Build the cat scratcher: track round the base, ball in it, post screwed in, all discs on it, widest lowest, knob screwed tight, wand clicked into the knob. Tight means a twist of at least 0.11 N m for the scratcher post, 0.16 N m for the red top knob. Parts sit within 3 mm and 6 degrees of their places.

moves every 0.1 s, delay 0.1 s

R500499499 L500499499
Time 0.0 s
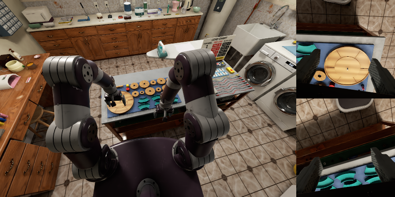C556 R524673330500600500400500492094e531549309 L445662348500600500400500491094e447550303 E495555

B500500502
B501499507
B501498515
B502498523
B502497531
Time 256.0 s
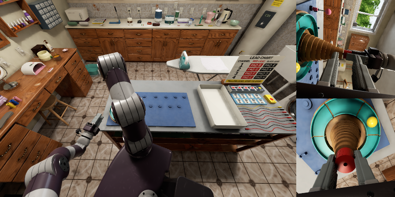C553 R445661377500600500444500417035e468558329 L415665341529500596500400500028e418607254 E431552

R501502498500556500500
R501502498500556500500
R500502498500557500500
R500502498500557500500
R500502498500556500500
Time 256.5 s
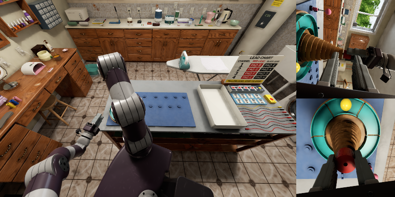C553 R445661377500600500400500507035e467558329 L415665341529500596500400500028e418607254 E431552

R500502498500556500500
R500502498500557500500
R500502498500557500500
R500502498500556500500
R500502498500556500500
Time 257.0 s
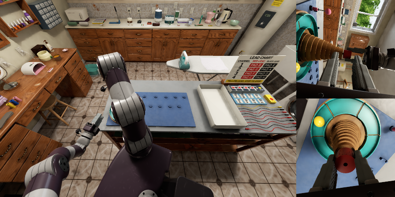C553 R445662377500600500456500590035e467558329 L415665341529500596500400500028e418607254 E431552

R500502498500556500500
R500502498500556500500
R500502498500557500500
R500502499500553500500
R500502499500533500500
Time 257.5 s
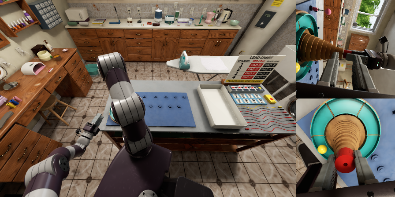C553 R445662377500600500555500583035e467558330 L415665341529500596500400500028e418607254 E431552

R500502499501513500500
hold
hold
R500501499500500500510
R500499499500496500507
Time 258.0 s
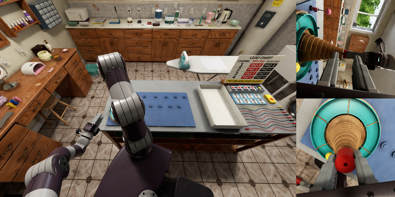C553 R445662377500600500571500571038e467558330 L415665341529500596500400500028e418607255 E431552

R500498499500478500500
R501498498500458500500
R501499498500449500500
R501499498500447501500
R501499499500447501500
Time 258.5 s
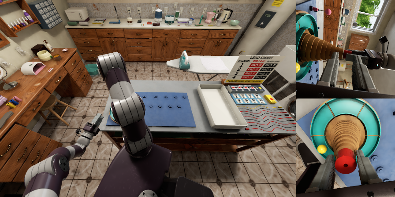C553 R445662377500600500516500599042e468558329 L415665341529500596500400500028e418607254 E431552

R501499499500447500500
R500499499500447500500
R500498498500447500500
R501498498500447500500
R501499499500447500500
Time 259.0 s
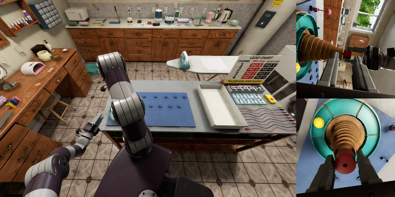C553 R445662376500600500426500567042e468557329 L415665341529500596500400500028e418607254 E431552

R501499499500447500500
R500499499500447500500
R500499499500447500500
R501499498500447500500
R501499498500447500500
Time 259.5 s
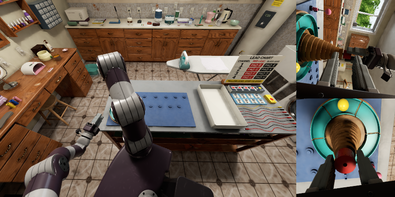C553 R445662377500600500403500474042e468557329 L415665341529500596500400500028e418607254 E431552

R501499499500447500500
R501499499500447500500
R500498499500447500500
R500498498500447500500
R501499498500447500500
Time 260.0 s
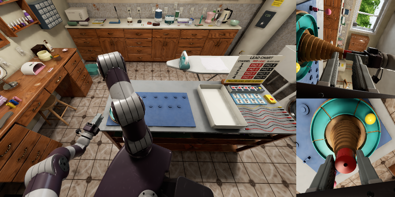C553 R445662377500600500469500405042e468557329 L415665341529500596500400500028e418607254 E431552

R501499499500447500500
R501499499500447500500
R501499499501447500500
R500499498501447500500
R500499498500447500500
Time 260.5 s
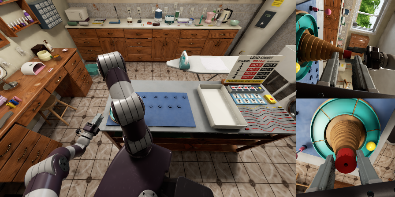C553 R445662377500600500563500423042e468557329 L415665341529500596500400500028e418607254 E431552

R501499499500446500500
R501499499500447500500
R501499498500451500500
R501499498500469500500
hold
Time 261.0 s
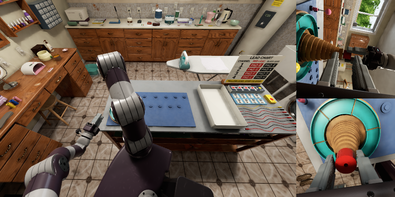C553 R445662376500600500600500505042e468557329 L415665341529500596500400500028e418607254 E431552

hold
R500498499500500500496
hold
R501499499500500500496
hold
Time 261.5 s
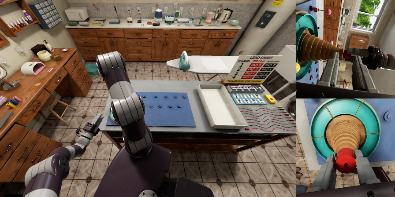C553 R445662377500600500600500510036e467557329 L415665341529500596500400500028e418607254 E431552

R500499498500500500496
hold
R500499499500502500496
R500501499500508501500
R500502498501518501505
R500502498501534500500
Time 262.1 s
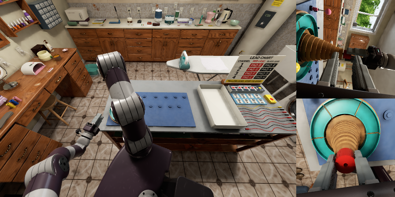C553 R445662377500600500600500501036e467557330 L415665341529500596500400500028e418607254 E431552

R500502499500548500500
R500502499500555500500
R500502498500556500500
R500502498500556500500
R500502499500556500500
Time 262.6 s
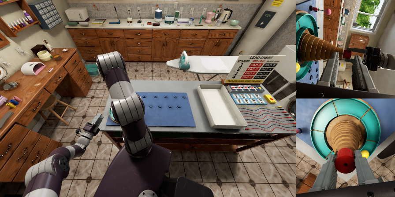C553 R445662377500600500562500422036e467557330 L415665341529500596500400500028e418607254 E431552

R500502499500557501500
R500502499500557501500
R500502499500556500500
R500502499500556500500
R500502499500556500500
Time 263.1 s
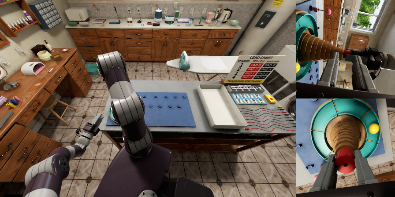C553 R445662377500600500463500407036e467558330 L415665341529500596500400500028e418607255 E431552

R500502499500556500500
R500502499500557500500
R500502499500557500500
R500502499500557500500
R500502499500556500500
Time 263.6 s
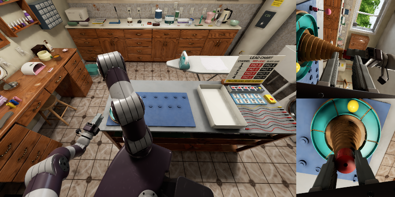C553 R445662377500600500400500496036e467558330 L415665341529500596500400500028e418607255 E431552

R500502499500556500500
R500502499500557500500
R500502499500557500500
R500502499500556500500
R500502498500556500500
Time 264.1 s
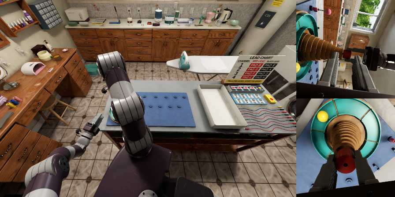C553 R445662377500600500438500578036e467558330 L415665341529500596500400500028e418607255 E431552

R500502498500556500500
R500502499500556500500
R500502499500557500500
R500502498500557500500
R500502498500553500500
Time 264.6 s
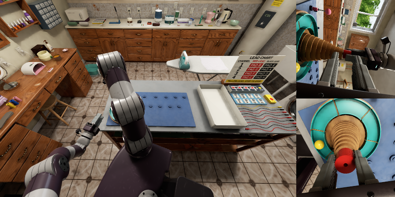C553 R445662377500600500546500589036e467557330 L415665341529500596500400500028e418607254 E431552

R500502499500533500500
R500502499500512500500
hold
hold
R500501498500500500510
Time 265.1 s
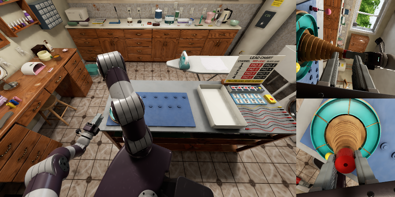C553 R445662377500600500570500572036e467557330 L415665341529500596500400500028e418607254 E431552

R500500498500497500507
R500499499500478500500
R501498499500458500500
R501498498500449500500
R501498498500447500500
